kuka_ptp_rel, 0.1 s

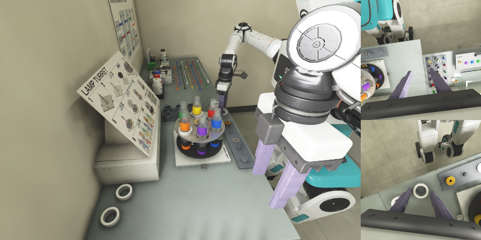R joints 115 63 -121 137 -89 76 -87, 307 -240 40, 0 -1 -100, 36 93 -1, 63. L joints 136 79 -101 118 -65 115 -127, 314 368 246, 0 0 -100, -16 99 0, 60. Torso joints 289. Base. Camera 452 576 547, 9 -81 -58, -100 -7 -5

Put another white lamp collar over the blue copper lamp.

R: PTP_REL {A1 -0.85, A2 -0.14, A3 -0.40, A4 -0.05, A5 -1.10, A6 -0.59, A7 0.29}
